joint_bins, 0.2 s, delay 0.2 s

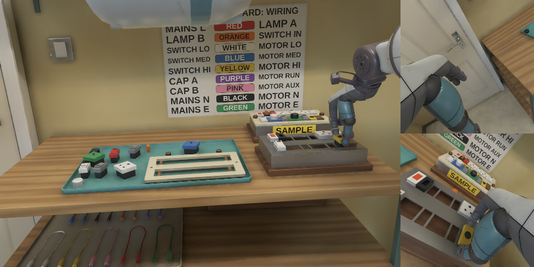R joints 46 76 -50 89 69 -41 15, 663 -612 86, 0 -1 -100, 100 0 0, 24, tips 22 26 153, 22 87 155, 9 56 79. L joints -3 54 42 123 64 -91 6, 459 576 293, 0 0 -100, -100 0 0, 119, tips 21 14 152, 30 -130 154, 6 -130 154. Torso joints 553. Base. Camera -235 -196 396, 95 -2 -30, -3 -100 -4

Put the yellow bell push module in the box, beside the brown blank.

128 128 128 128 128 128 128 19 128 128 128 128 128 128 128 128 128 128 128 128 128 128 128 128 255 128 128 128 128 128 128 128 128 128 128 128 128 128
